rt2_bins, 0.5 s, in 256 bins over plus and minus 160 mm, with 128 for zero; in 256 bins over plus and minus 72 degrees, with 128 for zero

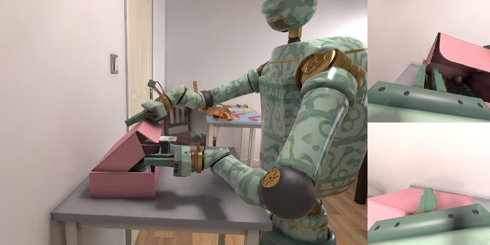R 618 20 194, 81 42 -42, 46 -89 0, 0. L 524 169 117, 100 6 1, 6 -100 6, 16. Base. Camera 397 860 369, 4 -98 -20, -100 -5 2

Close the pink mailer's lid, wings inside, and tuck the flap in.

0 104 126 110 124 136 129 255 80 100 137 132 139 97 233 128 128 128
